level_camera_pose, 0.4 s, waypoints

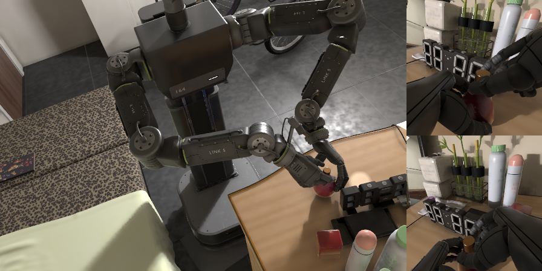R 172 821 530, 63 72 29, 38 3 -92, 20, tips 17 16 105, 17 63 105, 4 34 92, -8 27 59, -16 27 61. L 173 881 533, -35 68 -65, -88 0 47, 52, tips 13 -9 105, 18 -72 105, 4 -75 105, -10 -71 102, -23 -69 92. Camera 917, -14 75 64, 98 18 0
R543705382563572529538503408020t500500500i500500500m500500500r500500500l500500500 L543720383465568435412500547052t500500500i500500500m500500500r500500500l500500500

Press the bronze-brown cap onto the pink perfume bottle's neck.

R543703382563572529538503408019t500499500r500500501l501500499 L543720383465568435412500548037t499466491i499520498m500512499r500504500
